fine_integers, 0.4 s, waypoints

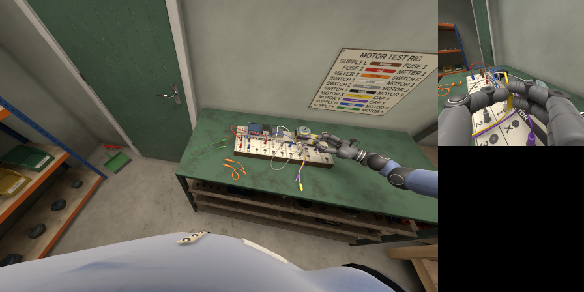R 740 -405 144, 50 85 -15, 85 -52 -11, 1, tips 0 -15 159, 15 4 160, -15 13 161. Base. Camera 129 5 752, 61 12 -79, 19 -98 -1
73973,-40486,14440,-17557,-8747,-14131,68,0,-1460,15935,1517,413,16009,-1517,1303,16128,0,0,0

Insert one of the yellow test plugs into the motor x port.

74941,-40277,11627,-17359,-8551,-14267,0,0,-1037,15713,1517,143,15840,-1517,798,15905,0,0,0
